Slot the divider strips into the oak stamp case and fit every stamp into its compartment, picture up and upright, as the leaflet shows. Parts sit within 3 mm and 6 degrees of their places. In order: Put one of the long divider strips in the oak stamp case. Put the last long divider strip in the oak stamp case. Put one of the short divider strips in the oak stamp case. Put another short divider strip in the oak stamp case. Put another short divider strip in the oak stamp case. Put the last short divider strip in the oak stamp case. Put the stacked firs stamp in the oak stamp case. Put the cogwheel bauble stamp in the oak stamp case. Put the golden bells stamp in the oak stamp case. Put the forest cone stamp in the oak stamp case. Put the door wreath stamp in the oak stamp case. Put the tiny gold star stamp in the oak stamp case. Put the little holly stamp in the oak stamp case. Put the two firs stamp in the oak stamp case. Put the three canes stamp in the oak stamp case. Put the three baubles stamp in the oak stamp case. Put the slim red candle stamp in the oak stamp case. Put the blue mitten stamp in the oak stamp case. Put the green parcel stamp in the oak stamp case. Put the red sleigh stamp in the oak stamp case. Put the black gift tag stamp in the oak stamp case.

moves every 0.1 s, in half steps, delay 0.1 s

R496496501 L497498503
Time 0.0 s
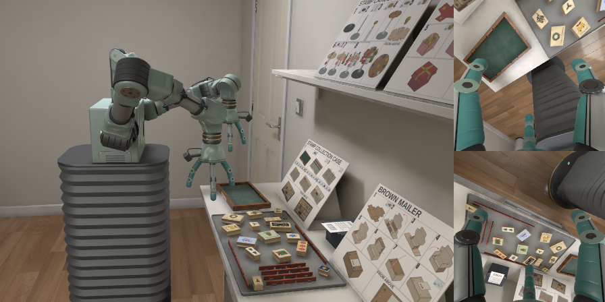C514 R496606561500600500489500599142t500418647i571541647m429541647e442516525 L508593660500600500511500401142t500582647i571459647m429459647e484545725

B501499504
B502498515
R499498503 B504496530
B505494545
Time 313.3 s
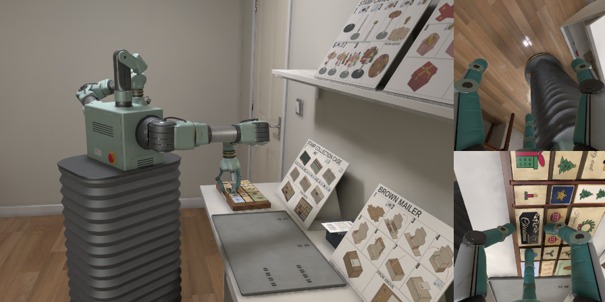C514 R513653693506600498596493474058t500462646i532519646m470517647e535575631 L400593735500600499600500510142t500582647i571459647m429459647e335558750

hold
R501496496
hold
hold
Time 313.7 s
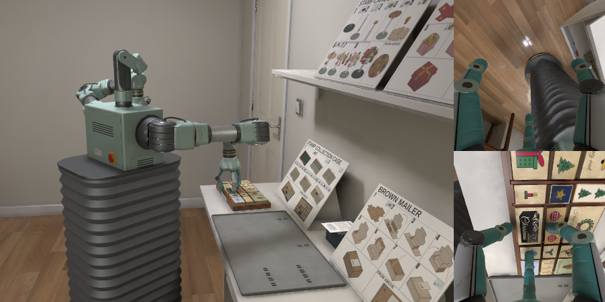C514 R513653693506600498596493474064t500460646i534520646m466520647e535574631 L400593735500600499600500510142t500582647i571459647m429459647e335558750

R499484498t500492500i507505500m493504500
R499466498t500483500i515509500m485509500
R501434496t500482500i516509500m484510500
R503408489500502500500
R508382468500506500500i505503500
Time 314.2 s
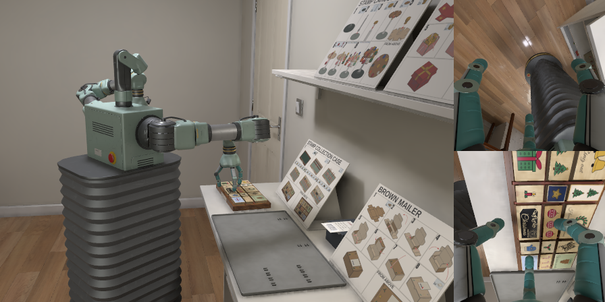C514 R513647693506600498596493475097t500443647i548528647m452528647e536572631 L400593735500600499600500510142t500582647i571459647m429459647e335558750

R517372442500510500500m498501500
R527388405501520502500
R538416374501530502500
R546452352503540503500
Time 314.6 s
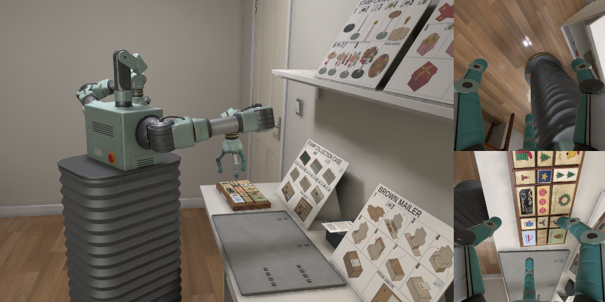C514 R515629683506600498595494468103t500441647i551530647m449530647e538560622 L400593735501600499600500510142t500582647i571459647m429459647e335558750

R549476343503546503500
R550490338503552503500
R549496336501556504500
R548498334501556504500
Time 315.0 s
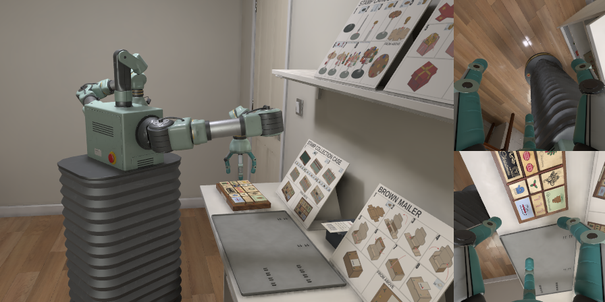C514 R523625659504600499584496445103t500441647i551530647m448530647e543558597 L400592735500600499600500509142t500582647i571459647m429459647e335558750

R547500337501554504500
R544498346501548504500
R539498358501542504500
R534498379501532504500
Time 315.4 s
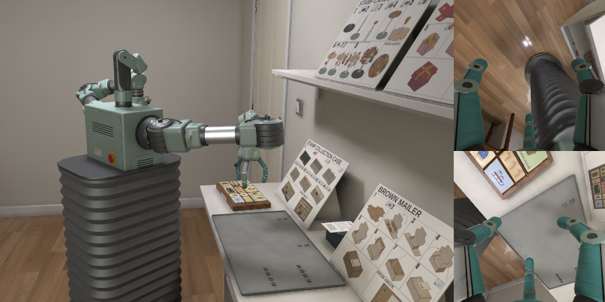C514 R531625634502600500564499424103t500441647i551530647m448530647e540562567 L400592735500600499600500510142t500582647i571459647m429459647e335558750

R528498400501524502500
R522498425501516502500
R514498447498510501500
R509498470
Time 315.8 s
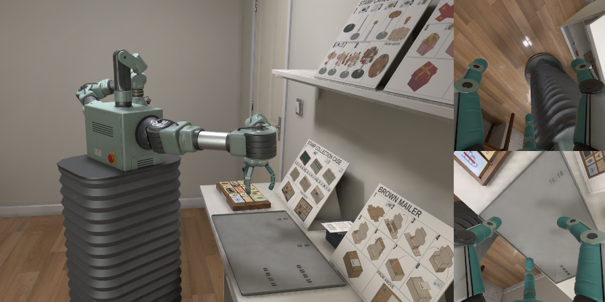C514 R535625618500600501554501416103t500441647i551530647m448530647e532566549 L400592735500600499600500510142t500582647i571459647m429459647e336558750

R503498484
hold
hold
hold
hold
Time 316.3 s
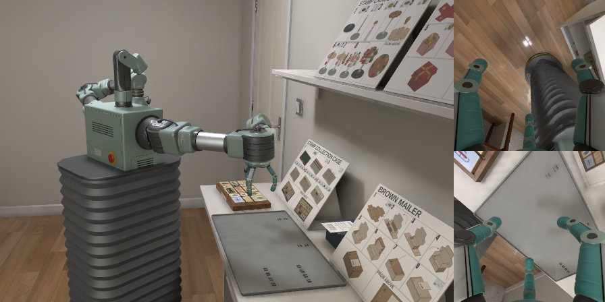C514 R536625615500600500552500415103t500441647i551530647m448530647e531567545 L400592735500600499600500510142t500582647i571459647m429459647e336558750

hold
hold
R496498501
hold
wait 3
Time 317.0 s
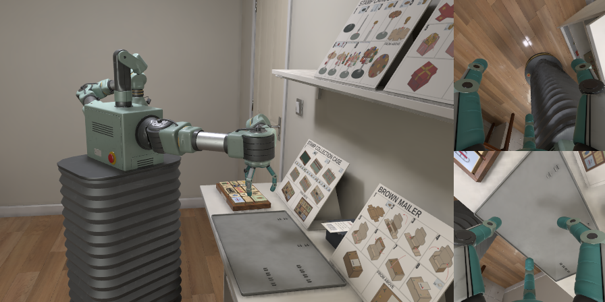C514 R536625616500600500552500415103t500441647i551530647m448530647e531567546 L400592735500600499600500510142t500582647i571459647m429459647e336558750

R499496498
hold
hold
hold
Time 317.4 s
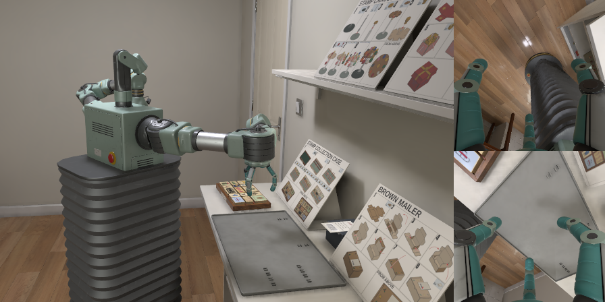C514 R536625616500600500552500415103t500441647i551530647m448530647e531567546 L400592735500600500600500510142t500582647i571459647m429459647e336558750

hold
hold
hold
hold
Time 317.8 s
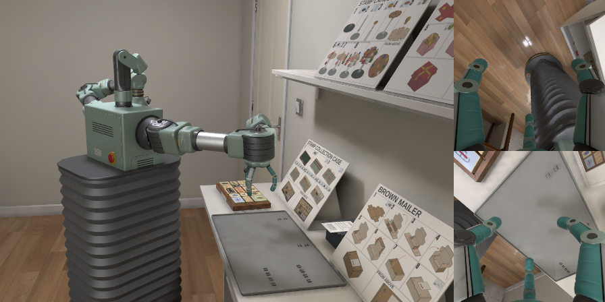C514 R536625616500600500552500415103t500441647i551530647m448530647e531567546 L400592735500600499600500510142t500582647i571459647m429459647e336558750

done
